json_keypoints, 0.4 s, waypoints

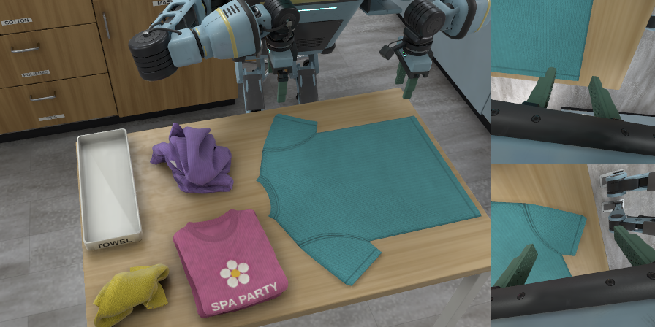R 338 -103 926, 0 0 -100, -100 -1 0, 110. L 403 220 928, 0 0 -100, -100 1 0, 48. Base. Camera 1392 -359 1828, -65 11 -75, 15 99 1
{"right": {"points": [338.0, -103.8, 1046.3, 402.6, -103.1, 926.1, 272.6, -103.9, 926.5]}, "left": {"points": [403.6, 219.7, 1047.6, 369.3, 219.9, 927.7, 437.3, 219.6, 927.5]}, "base": [0.0, 0.0, 0.000]}

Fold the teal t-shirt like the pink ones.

{"right": {"points": [337.9, -104.0, 1046.3, 402.5, -103.3, 926.1, 272.5, -104.1, 926.5]}, "left": {"points": [403.6, 219.4, 1047.7, 369.2, 219.7, 927.8, 437.2, 219.2, 927.6]}, "base": [0.0, 0.0, 0.094]}
